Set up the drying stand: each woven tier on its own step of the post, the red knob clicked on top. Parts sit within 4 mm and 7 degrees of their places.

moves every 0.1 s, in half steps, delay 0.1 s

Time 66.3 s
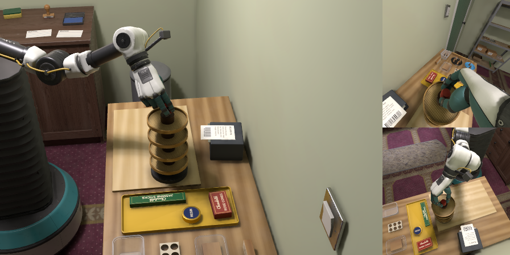C538 R482705538538592508523500403020t514528625i524562625m507566625r490543556l478542551e390698582

R497476499t500497500i499503500m500503500r500499500
R497472492501500497500t500495500i500505500m500505500
R499474484t501490500i500513500m500511500r500499504l500498504
R503480475501500497500t501492500i500511500m500507500l500499503
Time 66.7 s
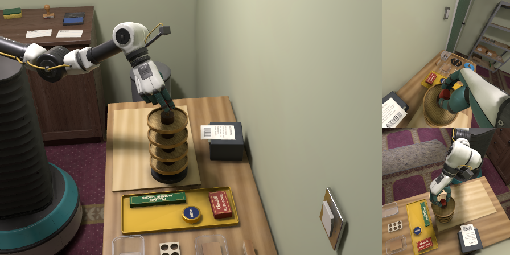C538 R482700536538592509523500403029t514524625i524566626m507570626r490542556l478542551e391693582

R503490472501500497500t501496499r500499507l501498506
R500498478501500497500l501499504
R500504486501500497500m500499500r500500504l500500503
R498510494r500500502l500500502
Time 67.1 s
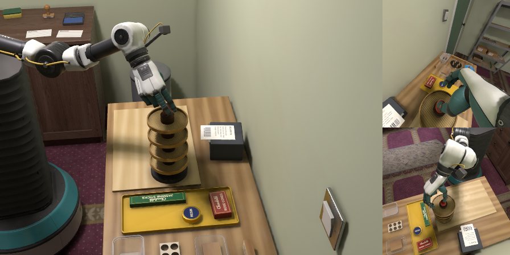C538 R483698531540591509523500403042t515518624i524576626m507576626r490540564l479539557e391690580

R497514499r500500502
R497520502
R497528502l501500501
R499536503t498500501
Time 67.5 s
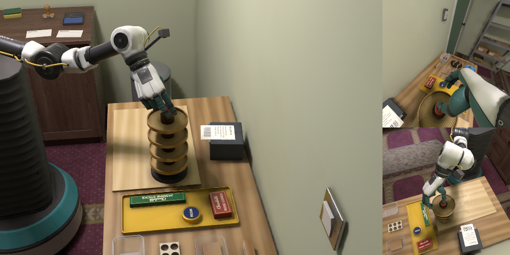C538 R483700530541591509523500403042t517519624i524576626m507575626r490540566l478539559e391692579

R501542502t495500501
R504548502t493500501
R505550504t491500501
R508550505t489501501
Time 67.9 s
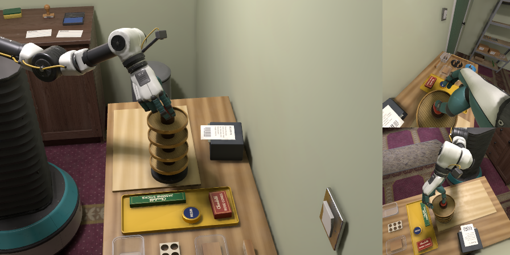C538 R482701530543590511523501403043t522518624i524576626m507575626r490540566l479539559e390694578

Rt487501501
R508550505t485501500
R508548505t484501500
R508536505t483501499
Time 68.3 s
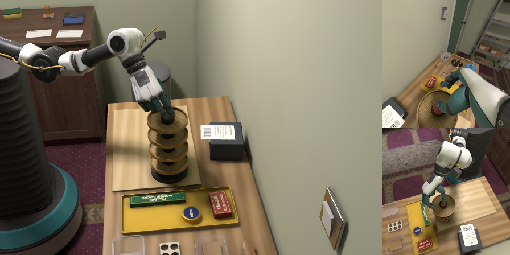C538 R482701530543589512523502403042t522518625i524576626m507575626r490540566l479539559e390694577

R508520505t482501499
R505504504t481501499
R502492503t483500499
R497488507t486500498
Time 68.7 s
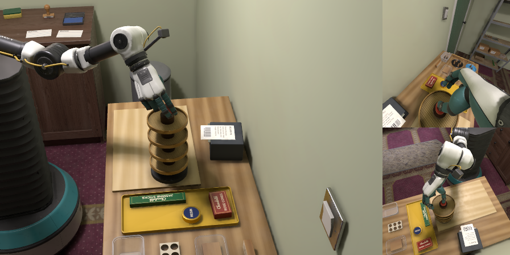C538 R484699531541591511523502403041t513519625i524576626m507575626r490540566l479539559e391691579

R493488514t492500498
R492492524t504499500
R491502527t511499501
R492512524t512499502
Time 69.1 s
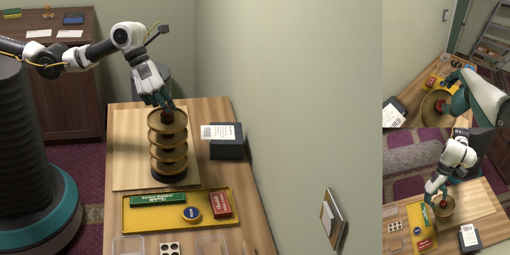C538 R482698534540591509523500403042t507519624i524576626m507575626r490540566l479539559e391693581

R491518520t508500501
R493522514
R495526510
R496522505
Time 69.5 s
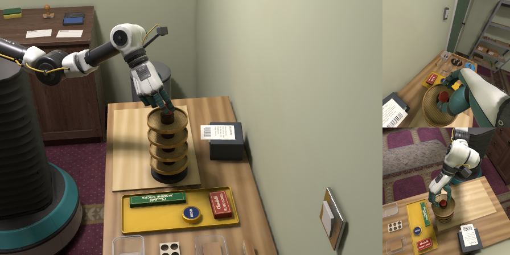C538 R482703537540591509523500403042t515518625i524576626m507575626r490540566l479539559e389699581

R497516502
hold
hold
hold
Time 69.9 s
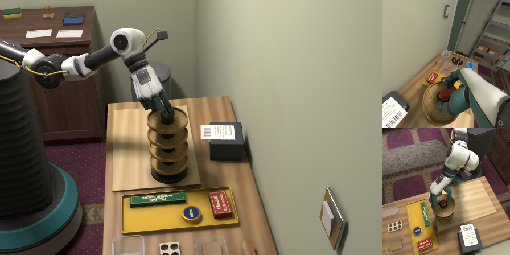C538 R481705537540591509523500403042t515518625i524576626m507575626r490540566l479539559e389701580

Rt500506500i500494500m500494500
hold
Rt500506500i500494500m500494500
Rt500505500i500494500m500494500
Rt500505500i500494500m500494500
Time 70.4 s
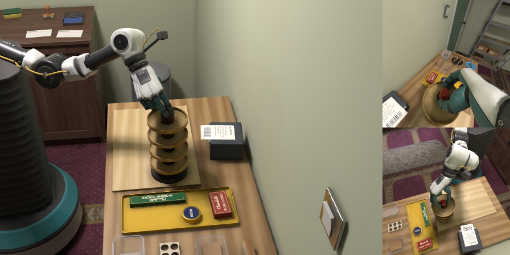C538 R481705537540591509523500403028t515525625i524568626m507568626r490540566l479539559e389701580

Rt500506500i500494500m500494500
Rt500501499i500494499m500499499
Ri500496500
Rt500508498i500497499m499494498
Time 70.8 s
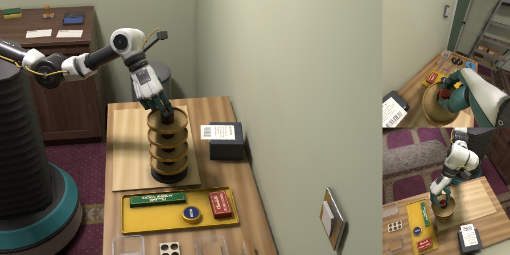C538 R482705537540591509523500403023t515526624i524563626m507566626r490540566l479539559e389701580

Rt501515497i499495499m499491498r500500497l500500497
R497500502i499495498
Rr500500497
Rm500492497r500500497l501501498
R498496501i499494498l501501498
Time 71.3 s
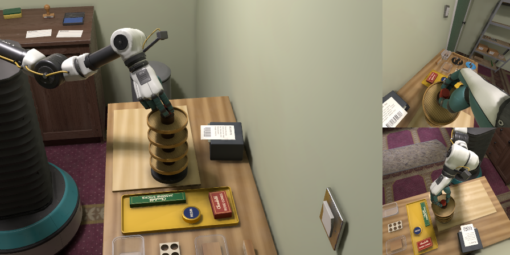C538 R481705537540591509523500403021t515528625i524563626m506565626r490540562l479540556e389701580

R498494501r500500497l501501498
R497492502r500500497l500500498
R497492502t502515496l500500498
Rt502516495i499493498m500491496r500501497l500500498
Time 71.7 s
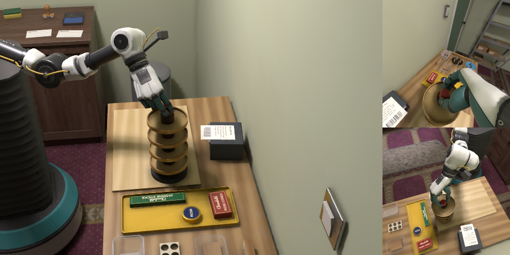C538 R482705537540591510523500403021t515528625i524562625m506565626r490540559l479540553e389700580

Rt502518495m500490496l500501498
hold
Ri498493498r500501499
Rt501509498i499497499m500495498
R497490502t501500500i501500500m500499500r500500501l500499501
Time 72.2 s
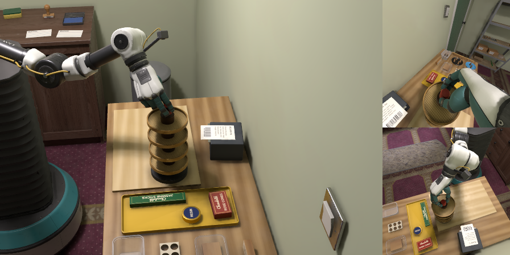C538 R482704537540591509523500403021t514528625i524562625m506565626r490542557l478541551e389700580

R496486500t500498500i501502500m500502500r500499501
R494486502t500496500i500505500m500504500
R491482501500500500500t500490499i500512500m500510499r500500502l500500502
R487468499t500483499i499520500m500518499r500498503
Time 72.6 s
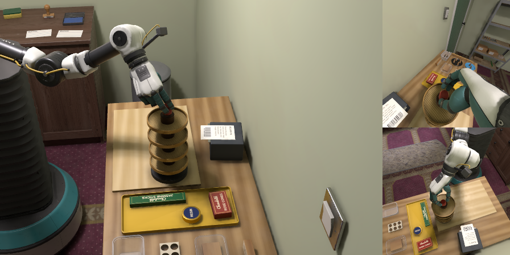C538 R481701537541591509523500403031t514523625i524568625m506571626r490541558l478540553e389698580

R475462487t501486500m500514499r500499505l501499505
R457466470
R442476454r500501503l501499504
R436484444r500501503l500500502
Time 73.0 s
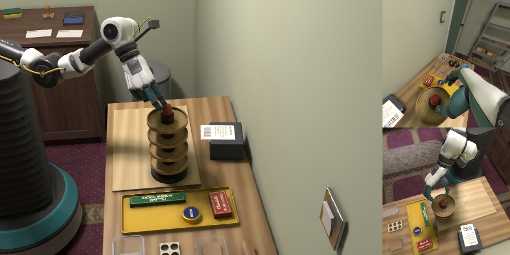C538 R473694531541591509523500403060t515509625i524584625m506584625r490540563l479539558e387699574

R437488443r500500502l500500502
R439490446r500500502
R446492454
R455494460
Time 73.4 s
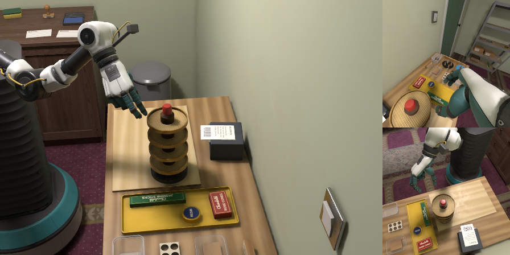C538 R461691519541591509523499403061t515509625i524584625m506585625r491540566l479539560e377702558

R466496472
R478496484
R487498491
hold
